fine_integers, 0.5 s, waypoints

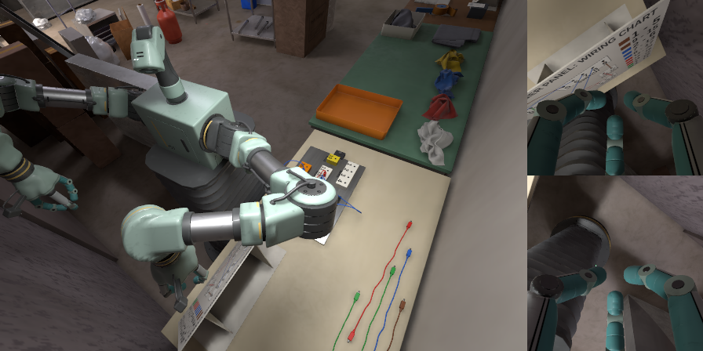R 436 -119 401, 0 0 -100, 0 -100 0, 23, tips 0 -19 146, 17 9 147, -17 10 147. L 416 319 362, 11 -2 -99, 99 -9 11, 22, tips 0 19 147, 17 -10 147, -16 -10 147. Base. Camera 408 598 947, -47 -37 -80, -51 85 -10
43595,-11939,40117,-31398,47,-9,2258,0,-1895,14632,1685,942,14659,-1690,997,14684,41551,31939,36160,22542,20593,1077,2213,0,1894,14699,1656,-973,14679,-1648,-958,14655,0,0,0

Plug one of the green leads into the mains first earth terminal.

43590,-11919,40119,-31400,45,-18,2266,0,-1903,14632,1697,938,14655,-1658,979,14669,39924,36791,36143,14608,26566,2695,2205,0,1853,14699,1643,-974,14682,-1631,-960,14658,-10,-4,-2
